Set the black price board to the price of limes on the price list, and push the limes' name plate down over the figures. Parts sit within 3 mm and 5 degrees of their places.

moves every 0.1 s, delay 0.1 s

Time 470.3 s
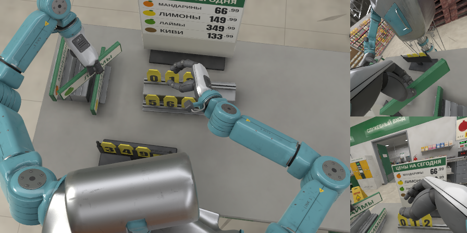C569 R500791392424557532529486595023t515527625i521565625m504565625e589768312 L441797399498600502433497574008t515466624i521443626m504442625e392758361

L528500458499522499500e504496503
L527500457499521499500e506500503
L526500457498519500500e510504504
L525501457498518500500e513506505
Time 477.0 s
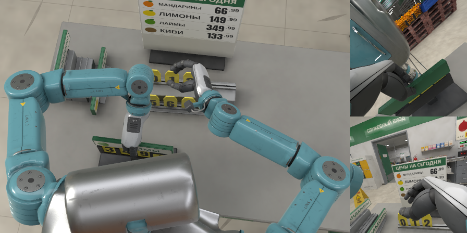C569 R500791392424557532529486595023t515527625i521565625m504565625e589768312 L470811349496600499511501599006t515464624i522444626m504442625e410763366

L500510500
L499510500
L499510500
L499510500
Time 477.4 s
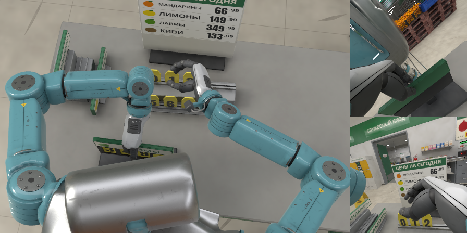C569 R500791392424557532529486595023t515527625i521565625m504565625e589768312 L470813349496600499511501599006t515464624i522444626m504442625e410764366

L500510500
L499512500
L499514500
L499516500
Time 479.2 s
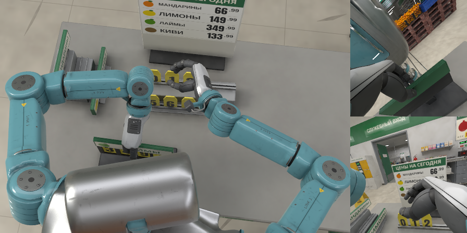C569 R500791392424557532529486595023t515527625i521565625m504565625e589768312 L470813349496600499511501599013t514468624i522440626m504440625e410764366

L499486508503500496500t501513500i499486500m500486501
L497488517507500491500t500515500i500483500m500483501
L495487528511500486500t500512500i500487500
L494484536513500482500t500507500m500494500
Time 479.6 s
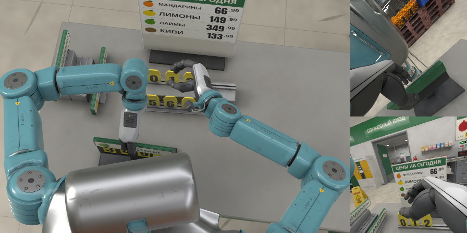C569 R500791392424557532529486595023t515527625i521565625m504565625e589768312 L470807354504600506511494599043t515482624i521424626m504423626e407761366

L494484540513500482500
L495485541512500483500
L495485541512500484500
L495486541512500485500
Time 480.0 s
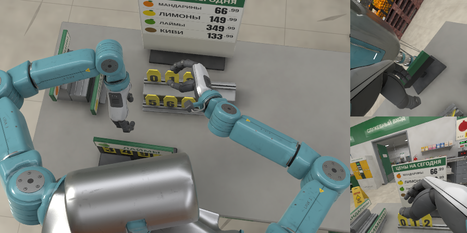C569 R500791392424557532529486595023t515527625i521565625m504565625e589768312 L468800372529593524507473596052t515487624i521420625m504420626e395756363

L495487540512500485500
L495488540512500484500
L495489538513500483500
L495491535513500483500
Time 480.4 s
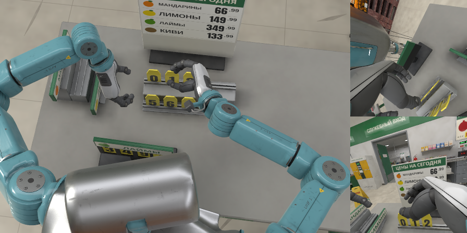C569 R500791392424557532529486595023t515527625i521565625m504565625e589768312 L467794389549578539499456590052t515487624i521420625m504420626e387753359

L496494528511500486500
L497497519508500490500
L499499510505500495500
hold
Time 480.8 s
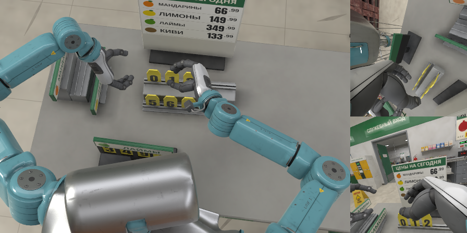C569 R500791392424557532529486595023t515527625i521565625m504565625e589768312 L466791400562562549490445583052t515487624i521420625m504420626e382754355

hold
L500500499
hold
hold
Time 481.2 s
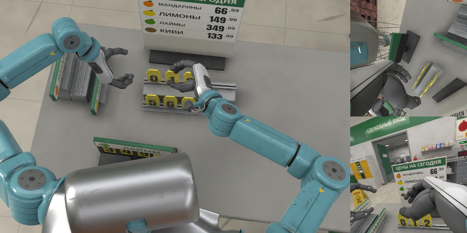C569 R500791392425557532529486595023t515527625i521565625m504565625e589768312 L466791401562561549490444582052t515487624i521420625m504420626e381754355

hold
hold
hold
hold
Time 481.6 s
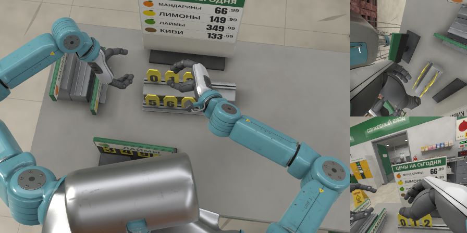C569 R500791392424557532529486595023t515527625i521565625m504565625e589768312 L466791400562561549490444582052t515487624i521420625m504420626e381754355

done
